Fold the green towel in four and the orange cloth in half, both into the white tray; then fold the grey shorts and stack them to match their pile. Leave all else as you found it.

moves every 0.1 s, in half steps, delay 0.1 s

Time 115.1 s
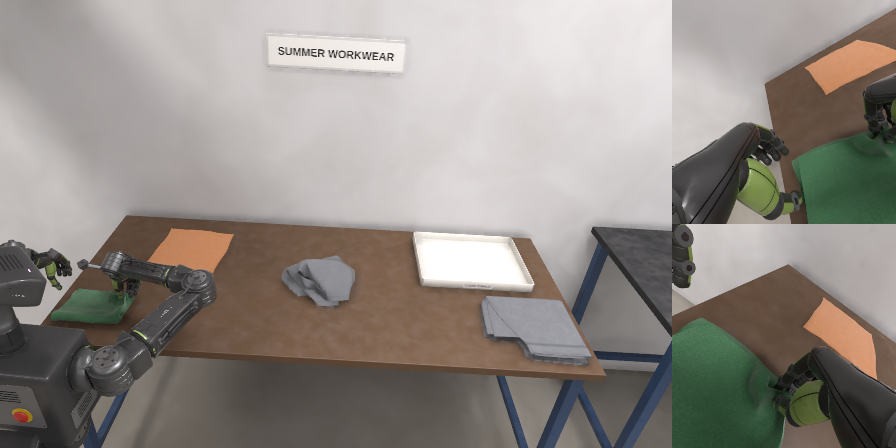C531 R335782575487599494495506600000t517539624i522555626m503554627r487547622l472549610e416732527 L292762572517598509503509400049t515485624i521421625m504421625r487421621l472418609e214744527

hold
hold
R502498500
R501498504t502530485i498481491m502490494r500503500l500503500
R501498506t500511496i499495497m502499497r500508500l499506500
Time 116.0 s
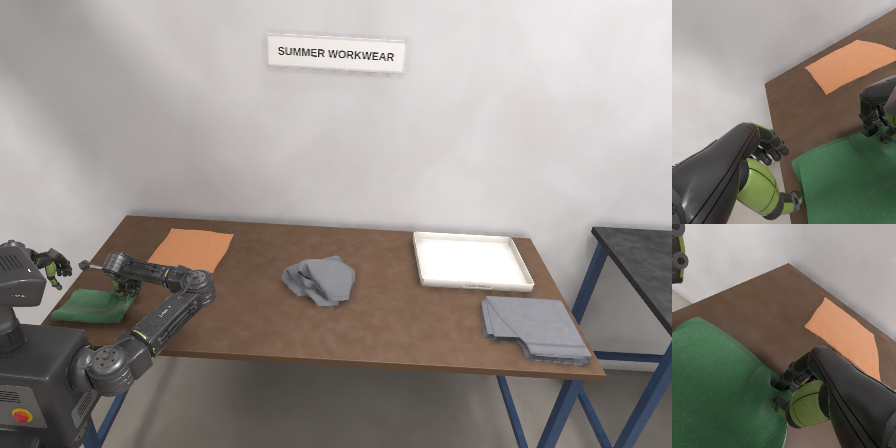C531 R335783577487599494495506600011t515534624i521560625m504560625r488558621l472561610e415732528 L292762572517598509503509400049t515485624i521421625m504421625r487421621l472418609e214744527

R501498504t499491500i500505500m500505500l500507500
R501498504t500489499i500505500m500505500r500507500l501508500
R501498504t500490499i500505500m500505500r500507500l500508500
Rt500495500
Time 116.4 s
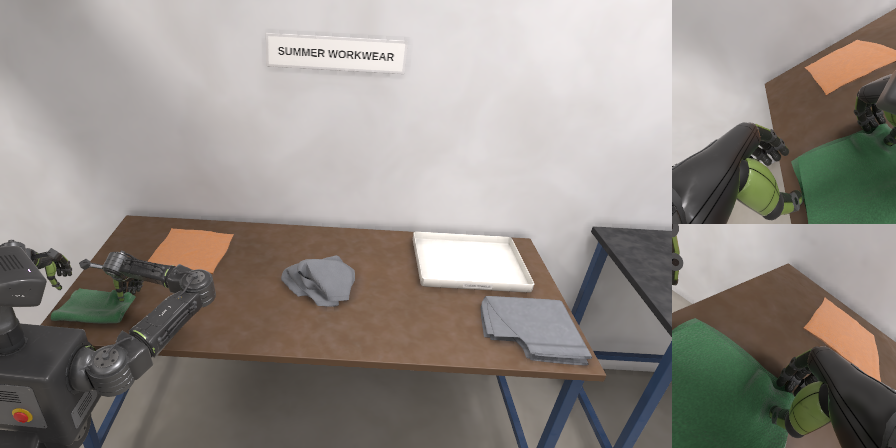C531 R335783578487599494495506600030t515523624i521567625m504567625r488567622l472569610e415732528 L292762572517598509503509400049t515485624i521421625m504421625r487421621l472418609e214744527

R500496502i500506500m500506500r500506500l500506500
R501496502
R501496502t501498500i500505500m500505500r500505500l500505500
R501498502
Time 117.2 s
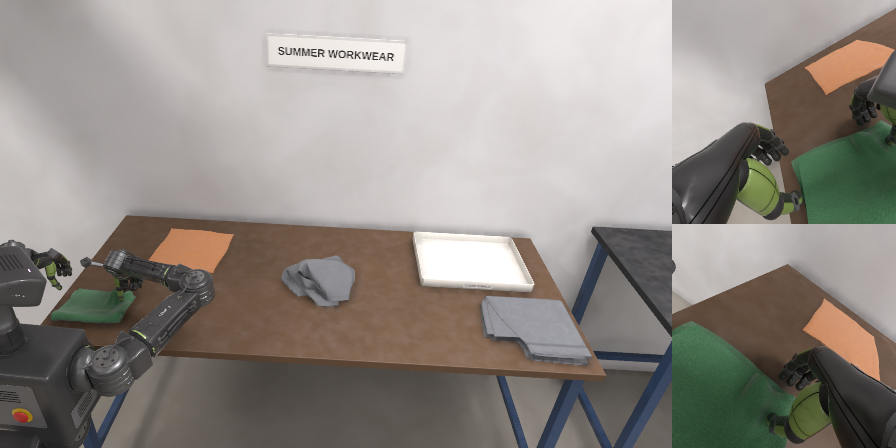C531 R335782580487599494495506600047t515516624i521578625m504578625r488578622l472580610e414732528 L292762572517598509503509400049t515485624i521421625m504421625r487421621l472418609e214744527

R500476500
R500482498
hold
hold
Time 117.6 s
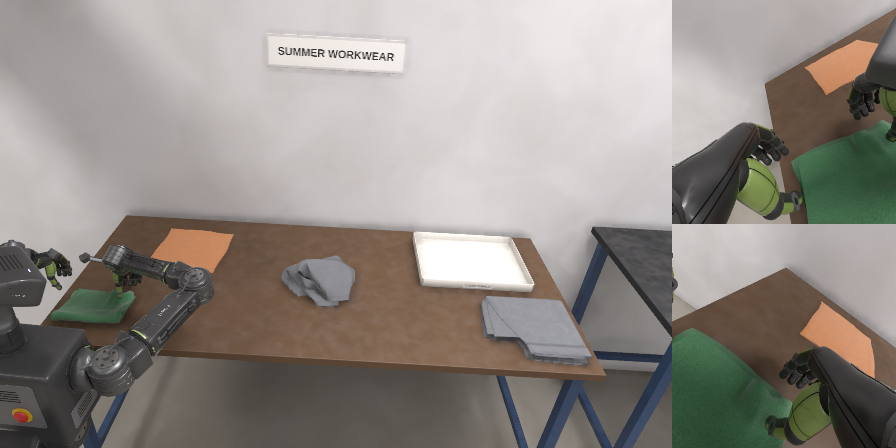C531 R335778580487599494495505600052t515513624i521580625m504580625r488581622l472583610e414730528 L292762572517598509503509400049t515485624i521421625m504421625r487421621l472418609e214744527

R502498499
hold
hold
hold
R502500500
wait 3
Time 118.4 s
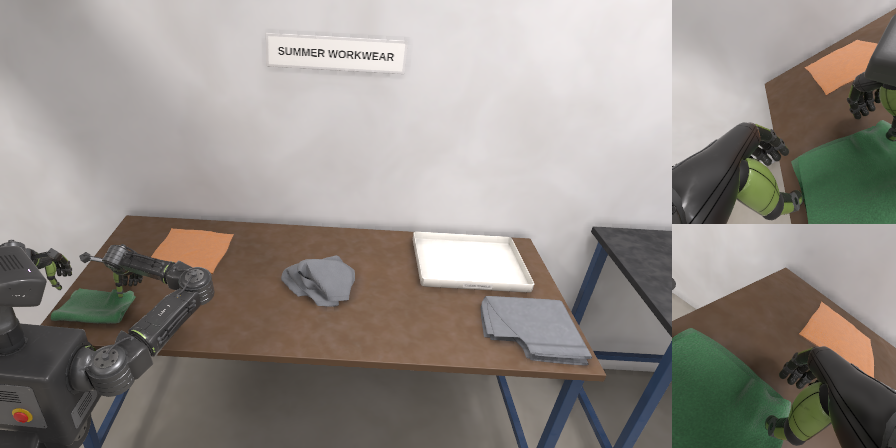C531 R335778580487599494495506600052t515513624i521580625m504580625r488581622l472583610e414731528 L292762572517598509503509400049t515485624i521421625m504421625r487421621l472418609e214744527

R500496492501502502500t500501500 L503510503500504500500
R500496484503504503500t500503500i500499500r500499500l500499500 L504520509498506500500
R501496480504504501500t500501500m500499500 L505528513498508500500
R501496480504506501500t500501500m500500501r500498500l500498499 L507532514498508500500t500499500r500501500l500501500
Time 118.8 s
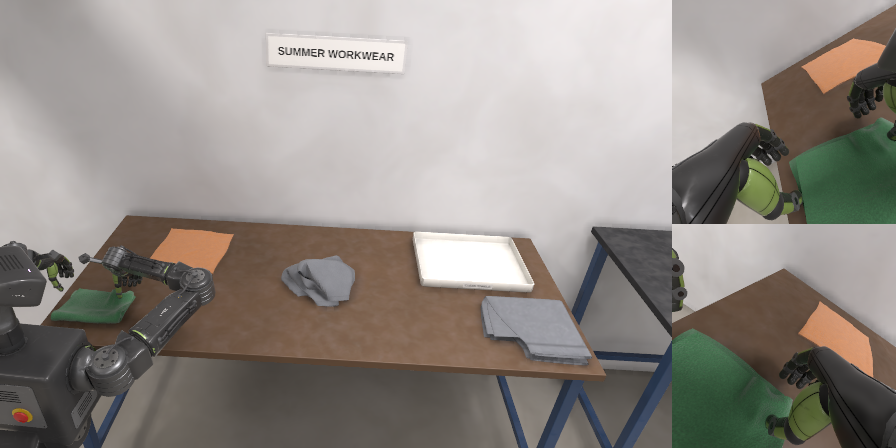C531 R335778578486599496498504600050t515515624i521580625m504580625r488580622l472582610e415731527 L292766574517598507499508400049t515485624i521421625m504421625r487421621l472418609e214746526

R499496479505506503500t500505500i499497500m500499500 L507536516496510499500i500501500m500501500
R499496479505508503500t500501500i500498500m500498500r500498500 L507536516496512499500m500500501l500501500
R500498482505508503500t500507499i500497500 L507534514496512501500t501494500i500503500m500501500r500501500l500501500
R502498484505508503500t500499500i500500501 L506532512498510501500t500499500i500501500
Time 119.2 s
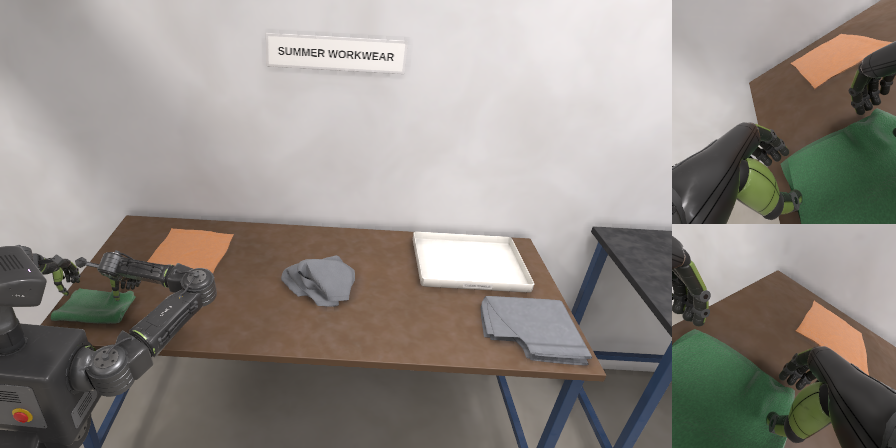C531 R334778574483599501503500600045t515518624i521577625m504578625r488578622l472580609e416731527 L294774577518598503491504400047t515484624i521422625m504421626r487421621l472420609e214750526

R501500488 L507528506498508500500m500501500
R500502492502504500500e500496500 L504524501
R499508496e498498501 L504522501500502500500
R501510496 L504520501
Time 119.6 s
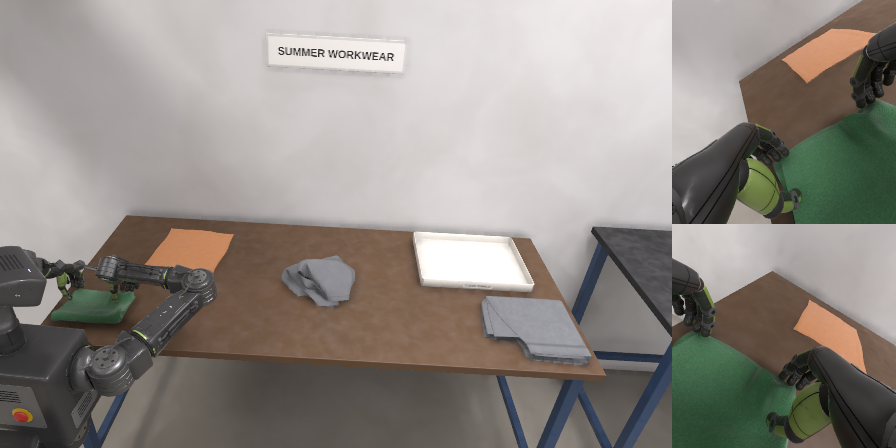C531 R334779573483598503506498600046t515517624i521578626m504578625r488578622l472580609e416730527 L294780578518598501487503401046t515483624i521423625m504422625r487422622l472420609e213753525

R501516496 L504518499
R501516496502502500500 L504514499
R499516498 L504510499500502500500
R499516498 L502508499
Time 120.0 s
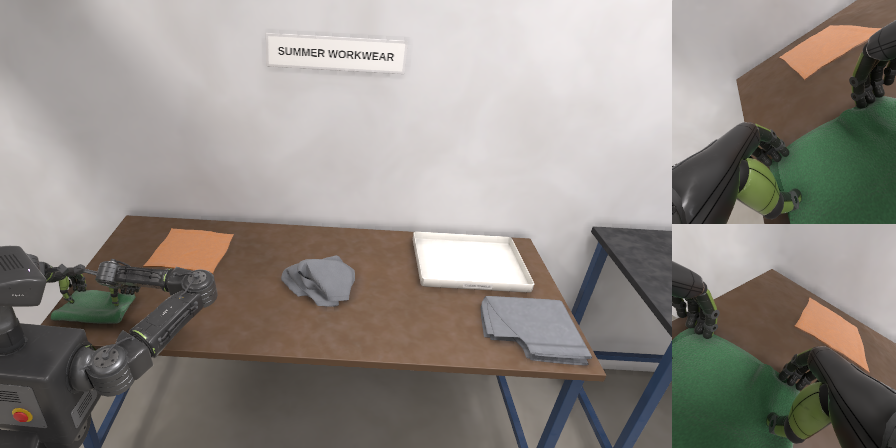C531 R334782572483598504507497600046t515517624i521578626m504578625r488578622l472580609e416732527 L295784578518598501486503401046t515484624i521423625m504422625r487422622l472420609e214754525

R500516498 L500508498
R500512498
R500508498 L502506499
Lt501501500
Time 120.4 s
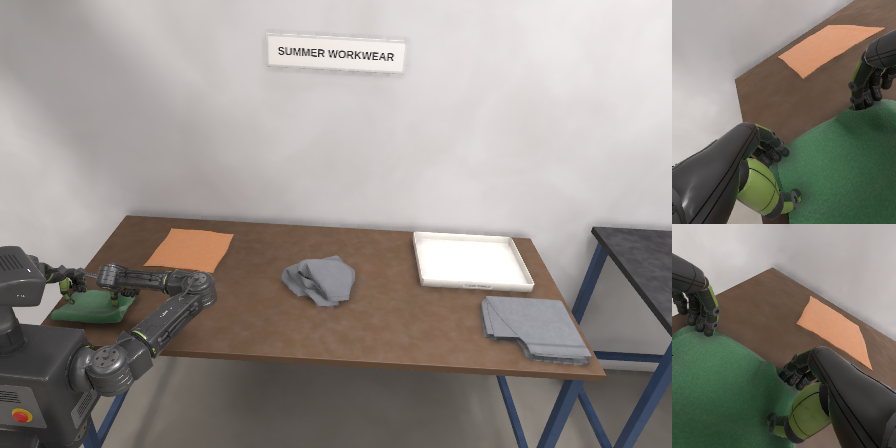C531 R334784572483598504507497600046t515517624i521578626m504578625r488578622l472580609e416734527 L295784578518598501486503401046t514483624i521423625m504423625r487422621l472420609e214755525

Rt500499501
L500504498t501501501
Ri500499499r500497500l500496500 Lr500504500l500504500
R500504498500500498500t501511499i500493499m500497500r500494500l500493500 Lt501489499i500506499m500503499r500506500l500506500
Rt502522495i500487498m500494499 Lt502476495i499513498m500507498r500506500
Rt503536488i499480496m500490498r500495500l501496500 L500506498502500500500t504463488i499520496m500511498r500504500l500504500
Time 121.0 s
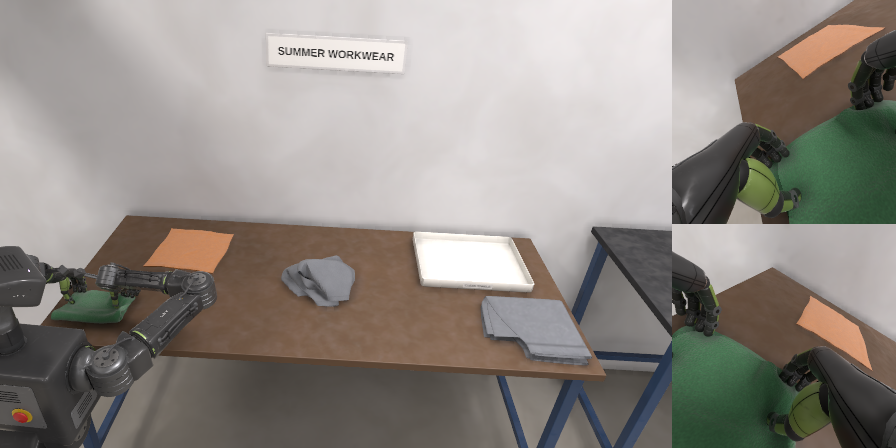C531 R334784572483598505507497600033t516525624i521571625m504575625r488574622l472574609e416734528 L295784578518598501486503401033t516475623i521428624m504426624r487427622l472425609e214755525

Rt503536485i499479494m500488497r500494500l501496500 Lt504464486i499520495m500512498r500504500l500504500
Rt502522491i500486496m500490498r500493500l500494500 Lt502478491m500510498r500506500l500506500
Rt501511496i500489497m500492499r500493500l500494500 Lt501487495i500513497m500508499r500507500l500507500
R501502496502500500500t500507498i500490498r500494500l500494500 Lt500491497i500511498r500506500l500506500
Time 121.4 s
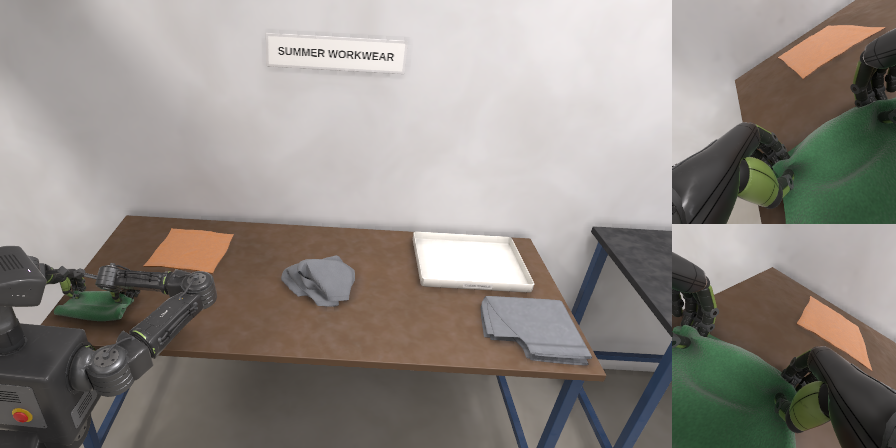C531 R334785572483599505507496600009t517542619i521564624m504567624r488567622l472568609e416734528 L295785579518598502486504401011t517459620i520434624m504433624r487434622l472432609e213755525

Rt500505499i500491498m501495500r500494500l500495500 L500502498500500500500t500494498r500505500l500505500
Rt500504500i500492499 Lt499495499i500510498m500505499
R500502498t500506499i500491498m500496500r500495499l500498500 Lt500492498i500511498m500506499r500503500l500503500
Rt500512496i499489497m500495499l500498500 Lt501484494i500514496m500508498
Rt501517493i499486495m500493498r500495499l500498500 Lt501479491i500517495m501509498
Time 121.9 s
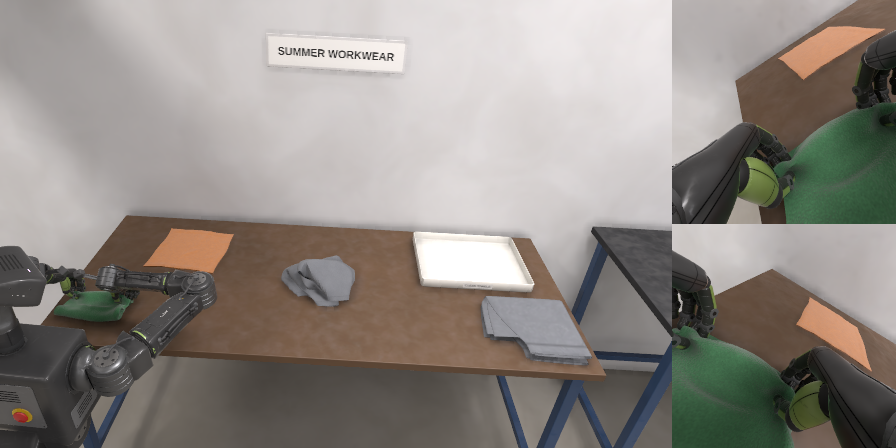C531 R334785573483598506507495600008t517540621i521562625m504564624r487563622l472562609e416734528 L295785579518598502486505401010t517461621i521436625m504436625r487440622l472438609e213755525

Rt502522490i499483494m500492498l500498500 L501504496500500500500t502473486i499521492m501511496r500502500l501501500
Rt502526487i499481493m500491497 Lt502472485i499521492m501512496l501502500
Rt503528485i499479492m501490497r500496499l500498500 Lt503471484i499522491r500502500
Rt503529484i500478491m501489496r500495499 Lt503471484i499523491m500512496r500502500l500502500
Rt504530484m501489496l500498500 Lr500502500l500502500
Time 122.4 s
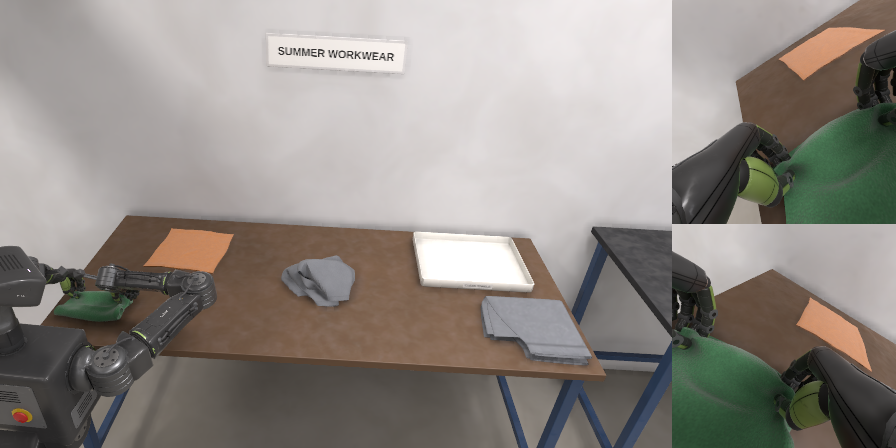C531 R334785572483598506507495600005t517541621i521561625m504562625r487561622l472560609e416734528 L295785579518598503486505401008t517459621i520436625m505437625r487442622l473440609e213755525

Ri499478491m500489496l500498500 Lt503470484m500512496
Rt502531483i496478491m500488496r500495500 Li502524491
R501504496500500500500i497477490l500498500 Li502524491m501512495r500501500l500501500
Ri500476490m501488495 Lt503470483m501513495r500502500
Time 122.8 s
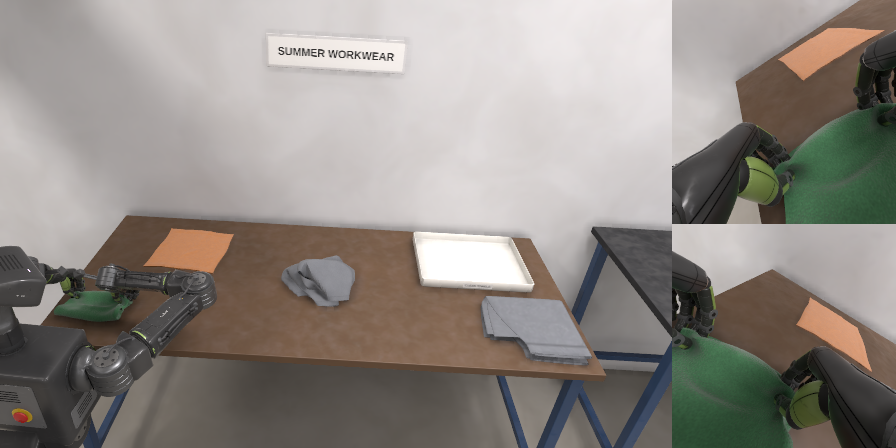C531 R334784572483598506507495600005t516541622i519561625m504561625r487558623l472558609e416734528 L295784579518598503486505401007t519459622i523437625m504438625r487443622l473442609e213755525

Rt504532482m501488495r502492497 Lt501469483i497524491m500513495l500501500
Rr502491496l501499500 Li498525490l500501500
R500504498t501533481i491479491m500487495r501493497 Lm500513495r500501500l500501500
Rl500498500 Lt502468482i497525490m501513495r500502500l500502500
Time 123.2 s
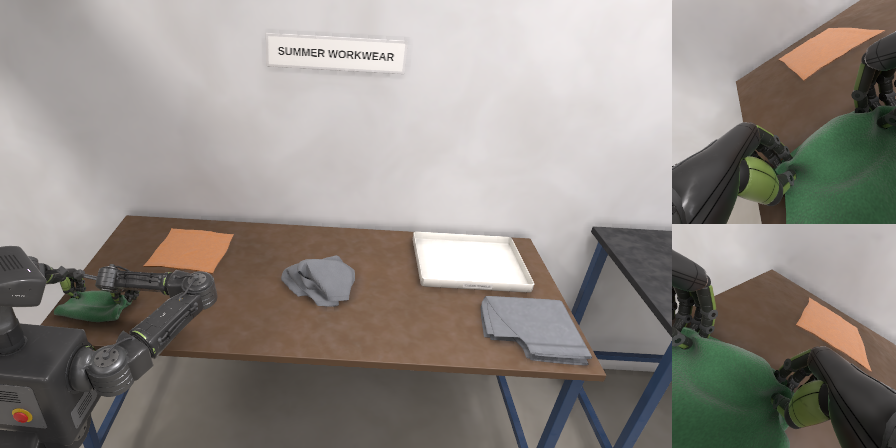C531 R334785572483598506507495600004t521540622i530557625m505560625r488552620l473556609e416734528 L295784579518598503486505401006t519460622i522438626m504439625r487445622l473443609e213755525

Rt500534481
Rt500535481m500487495 Lt502467482
Lm500513494
R500502498t500536480l500499500 L499504496i499526489
R500500498i490479491m500487494 L499502496m500514494r500501500l500501500
R500496498 L499498496t503467481
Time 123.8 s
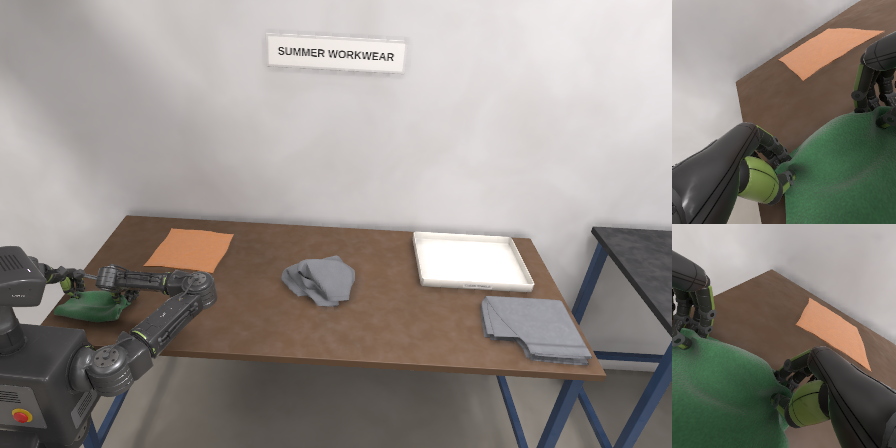C531 R334784572483598506507495600004t519541623i526559626m504559626r488551620l472554609e416734528 L295784579518598503486505401006t518459622i522437626m503439626r487446622l473445609e213755525

R501492496i493476489 L501494496
R503490497500502500500i501474488m501487494 L500490498t502466481
R502486499 L502484499502500500500
R500480498l500499500 L500480498i498527489
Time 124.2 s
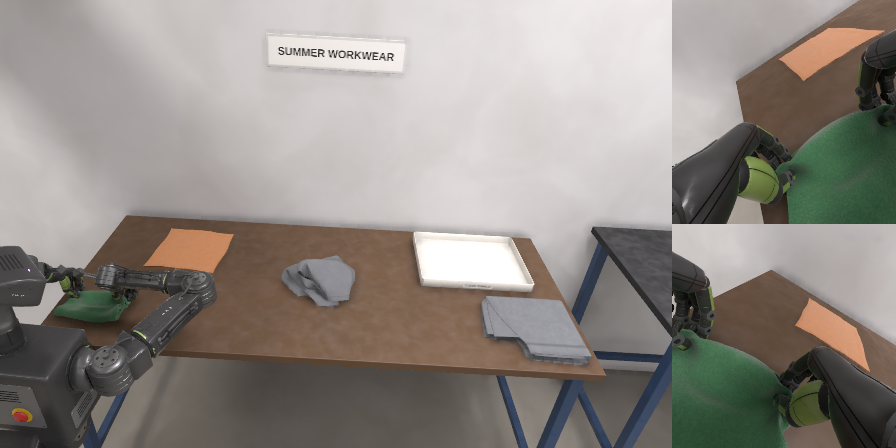C531 R334783572483598506508495600003t518541623i522559626m504559625r488551620l472554609e416733527 L295783579518598502486505401006t518459622i522438626m503440626r487447622l473445609e213754525

R500474498 L501474496r500501500
R500470498e501478496 L500470498m502514494l500501500
R500464498 L502464499e503478507
R500460498 L500462498
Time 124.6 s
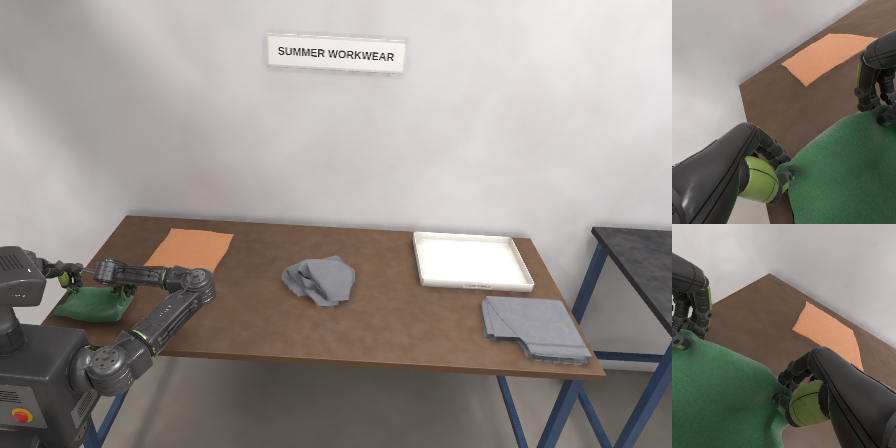C531 R334777572483598506508495600003t518541623i522559626m504559625r488550620l472553609e416729527 L295777578518598503486506401005t517459623i518438626m504441626r487448622l472446609e214751526

R500460498 L500460498t503465480
R500464498 L500462498m500514494
R500466498 L500466498
R500474498 L500474498i502528488r500501499
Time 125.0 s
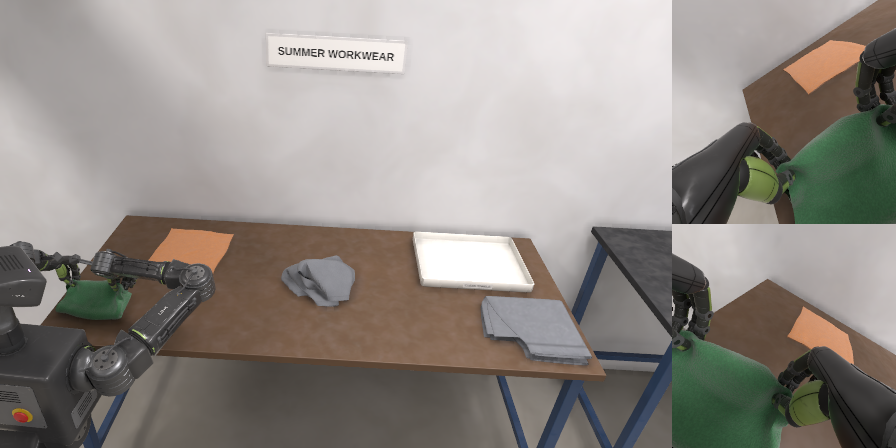C531 R334769572483598506508495600003t518541623i522559626m504559625r488550620l472553609e415725526 L295769578518598503486506401005t517459623i518437626m503441626r487448622l472446609e214748527

hold
Li502528488
R502498499
hold
Lt503465480
hold
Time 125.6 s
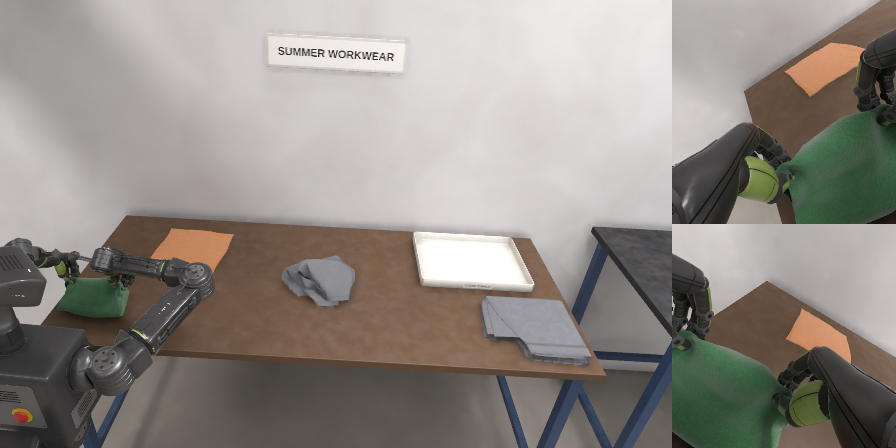C531 R334768572483598506508495600003t518541623i522559626m504559625r488550620l472553609e415725526 L295768578518598503486506401005t518459623i519437627m503441626r487449621l472446609e215747527

R500504498 L502504499l500501500
R502514500 L502514500
R502524500 L501522502
R502530500 L501528502
R502534500 L500532500
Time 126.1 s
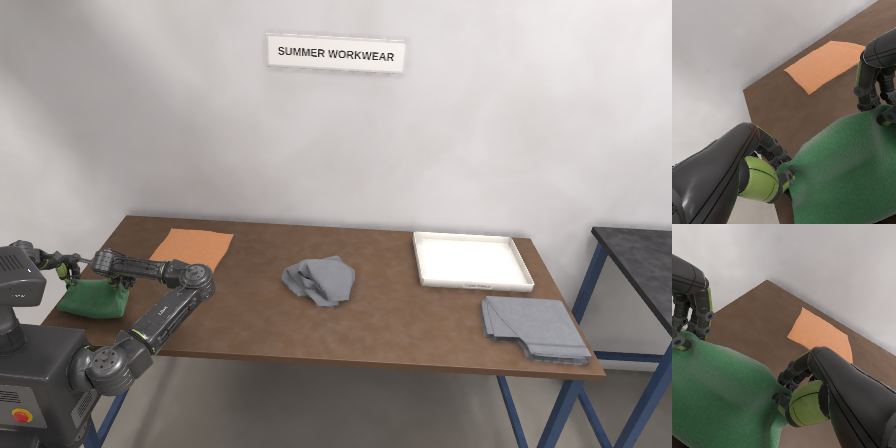C531 R334772573483598506508495600003t518541623i522559626m504559625r488550620l472553609e415727527 L295772579518598503486505401005t518459623i519437627m503441626r487449621l472447609e214749527

R500536500 L500536498
R500536500 L500536500
R500534498e501516502 L500534498
R500530498e504512501 L500528498
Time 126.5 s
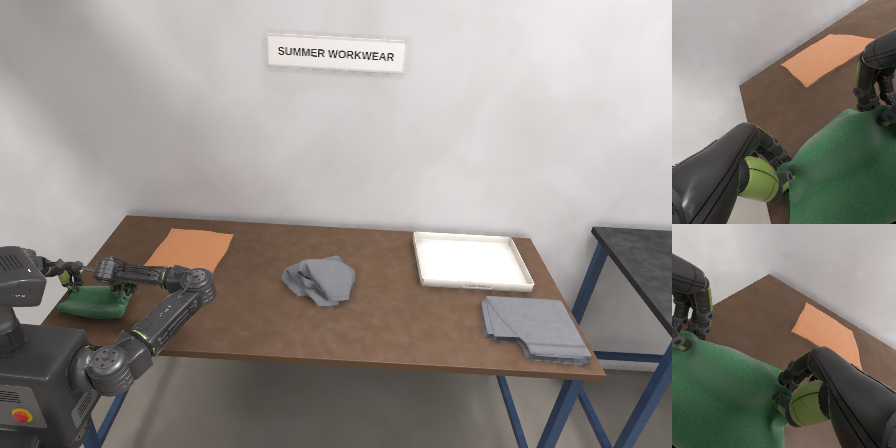C531 R334780573483598506508495600003t518541623i522559626m504559625r488550620l472553609e415732527 L295780579518598503486506401005t518459623i519437627m503441626r487449621l472447609e214753525

R500522498e500512502 L500524498m502515493
R500514498e502506500 L502516499
R502506499 L501512496
Rr500499500
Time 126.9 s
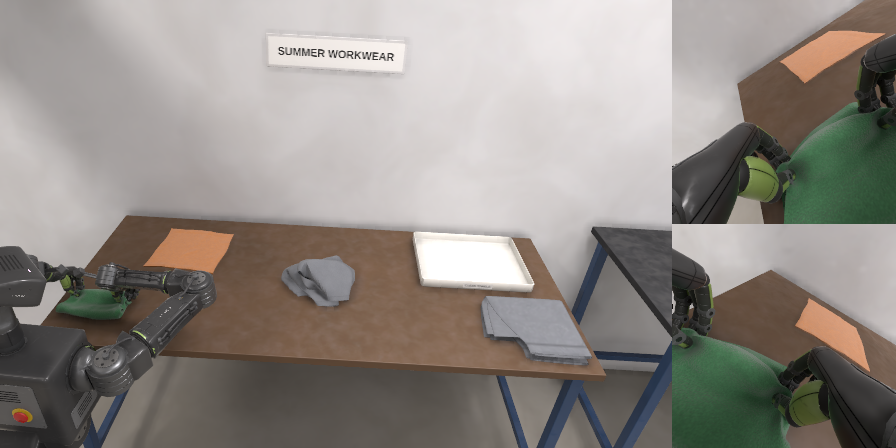C531 R334784573483598506508495600003t518541623i522559626m504559625r488550620l472553609e415733528 L295783579518598504486506401005t518459623i520437627m505441626r487449621l472447609e213754525

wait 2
R500500500t501531484i497478490m500488495r500501500l500501501
R501500504t499515494i498488495m500494497r500505501l500505501
R503500507t497497500i499498498m500500499r500510502l500507500
R503500507t497494501i500499499
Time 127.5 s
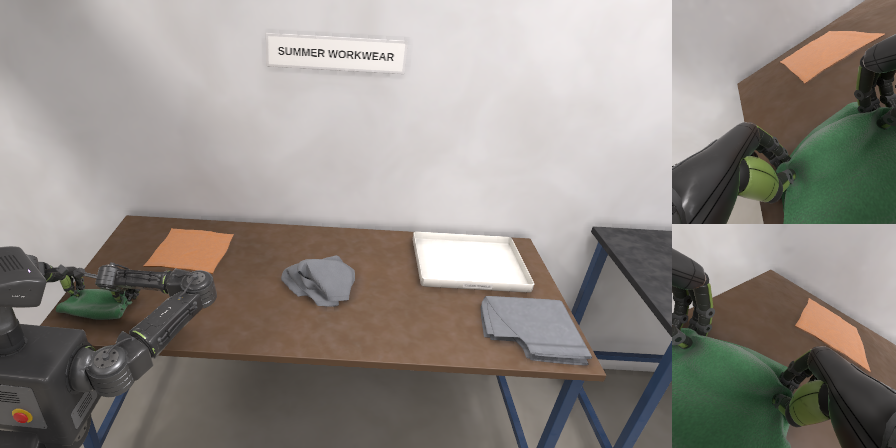C531 R334784574483598506508495600004t518540623i521560626m504559626r488553620l472556610e415733528 L295783579519598504486507401005t518458623i520437627m505441626r487449621l472447609e213754525

R501500506t497489501i500503499m500505500r500511501l500506500
R501500506t497492501i500502500m500503500r500504500l501505500
R501500504t497487500i500507499m500507500r500506500l500508500
R501500504t497490500i500503500m500502500r500502500l500505500
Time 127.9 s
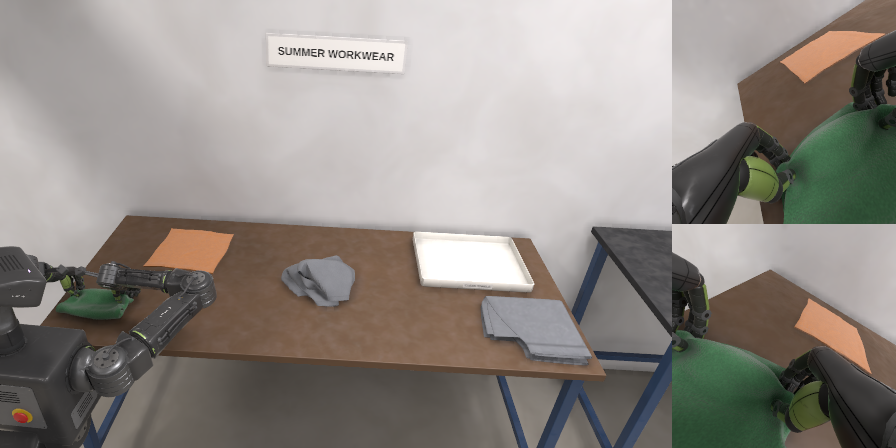C531 R334784575483598506508495600016t516531624i521563625m504563625r488563622l472563609e415733528 L295783579519598504486507401005t518458623i520437627m505441626r487449621l472447609e213754525

R503500505t497487500i500506500m500506500r500506500l500507500
R501498504t498489500
R501498504t498488500i500506500m500506500r500507500l500507500
R501498504t499491500m500504500l500505500
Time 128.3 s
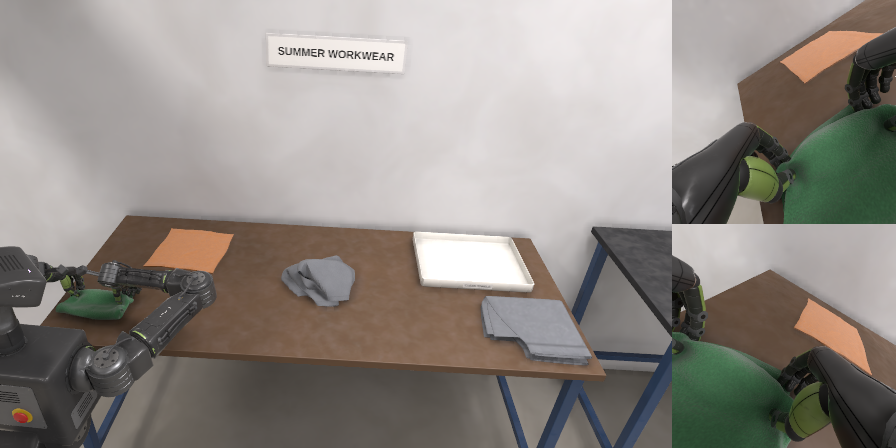C531 R334784576483598506508495600035t514520624i521569625m504569625r488569622l472571609e415733528 L295783579519598504486507401005t518458623i520437627m505441626r487449621l472447609e213754525

R501500504t500491500i500505500m500505500r500506500l500506500
R501500502t500492500i500505500m500505500r500505500l500505500
R501498502t500492500i500506500m500506500r500505500l500505500
R501498502t500494500r500504500l500504500
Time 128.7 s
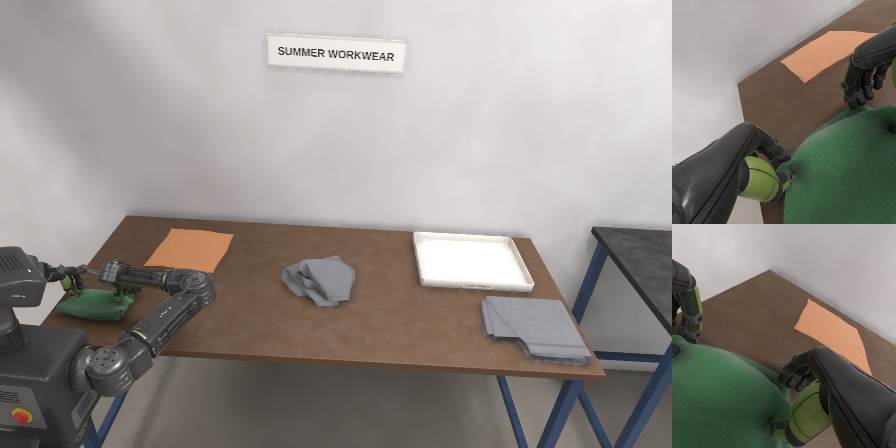C531 R335784578483598506508495600049t514511624i521575625m504575625r488576622l472578609e415734528 L295783579519598504486507401005t518458623i520437627m505441626r487449621l472447609e213754525

R501496504t500494500i500505500m500505500r500505500l500505500
R501496504t501494500i500505500m500505500r500505500l500505500
R501492502t501494500i500505500m500505500r500505500l501504500
R500490502t501495500i500504500m500505500r500505500l501504500
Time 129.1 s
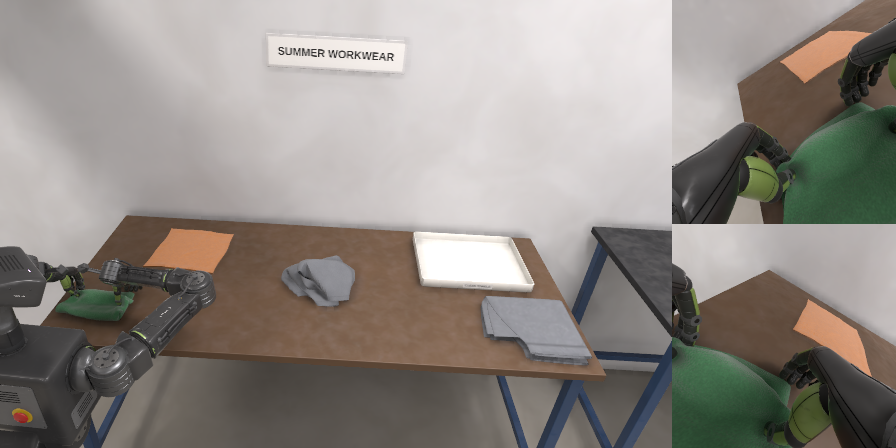C531 R335783579483598506508495600061t515505624i521582625m504582625r488582622l472585609e415733528 L295783579519598504486507401005t518458623i520437627m505441626r487449621l472447609e213754525

R501486502t500495500i500505500m500505500r500505500l500504500
R501484502t500496500i500505500m500504500r500504500l500503500
R501484502t500499500i500505500m500505500r500505500l500504499
R500484502t500502501
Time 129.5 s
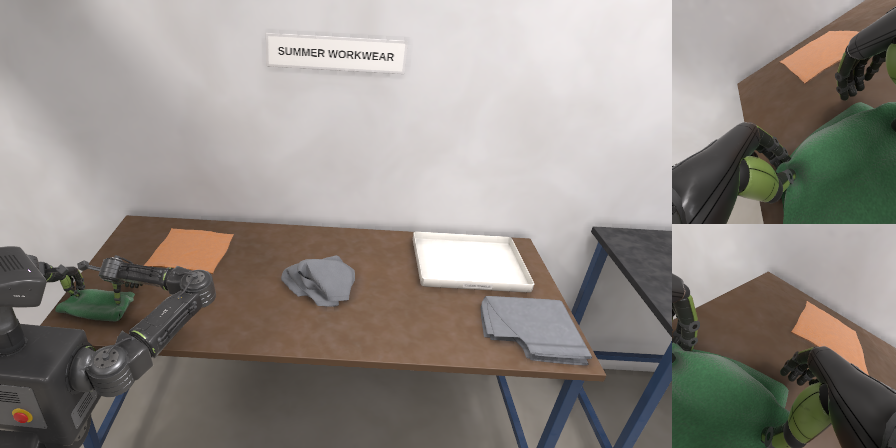C531 R335781579483598506508495600073t515500624i521588625m504587625r488588622l472590609e415732528 L295783579519598504486507401005t518458623i520437627m505441626r487449621l472447609e213754525

R500486502t500503501
hold
hold
Rt500501500
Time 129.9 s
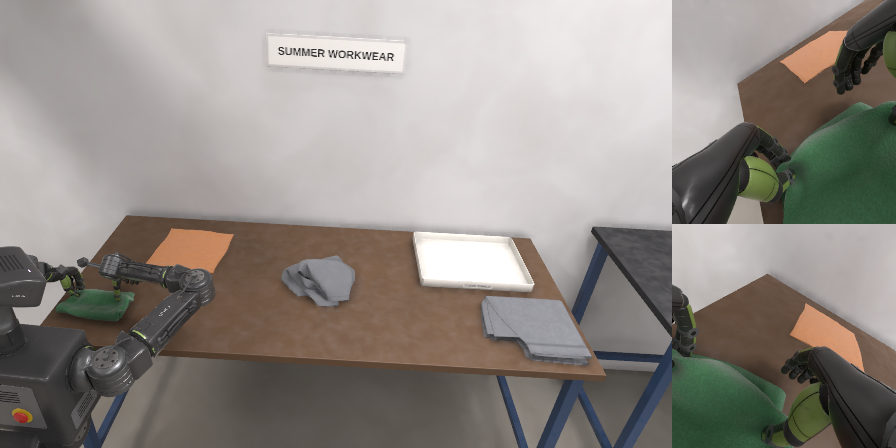C531 R335779580483598506508495600072t515503625i521590625m504590625r488591622l472592608e414731528 L295783579519598504486507401005t518458623i520437627m505441626r487449621l472447609e213754525

Rt500501500i500499500m500499500r500499500l500499500
R499498494500500502500t500503500i499497500 L501508496
R497498487495500503500t500501500i500498500l500498501 L501506496
R494500482493500504500t500506500i500496500m500498500r500497500 L501504496
R492500480493500504500t500500499i500499500m500499500r500499500 L501502496
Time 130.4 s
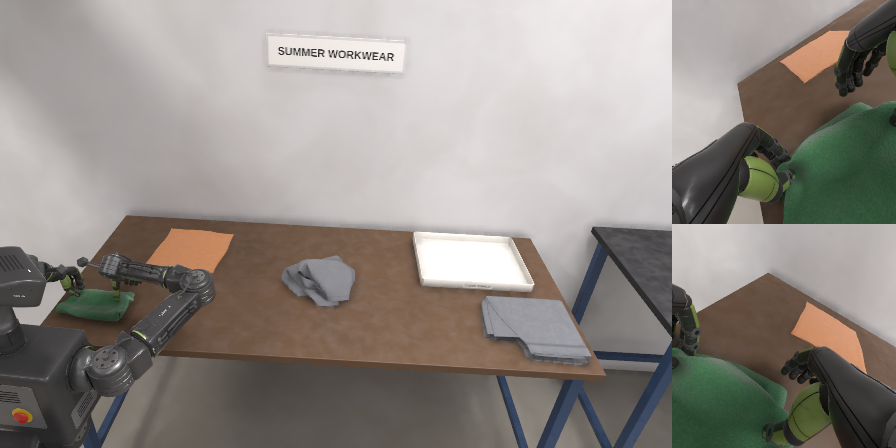C531 R334779578481598503508498600068t515505625i521587625m504589625r488589622l472590609e415732528 L295783579518598504486506401005t518459623i520437627m505441626r487449621l472447609e213754525

R495500485493500504500t500505500i500497500m500498500r500498500 L501502496
R498500491t500499500i500501500
R501506496
R501512496t500499500m500499500
